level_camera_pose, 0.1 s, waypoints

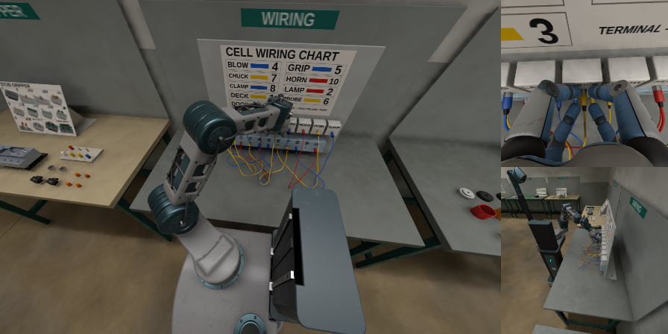R 126 527 661, 11 79 61, 60 44 -67, 25, tips 0 -21 157, 21 0 157, 0 23 157, -23 0 157. Base. Head -83 52. Camera 736, 0 78 62, 100 0 0
R531632415511579561560544433025t500500500i500500500m500500500r500500500 B500500500 E500500

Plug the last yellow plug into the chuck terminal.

R529624408511578562560545434035t500495500i506500500m500504500r496500500 E501500
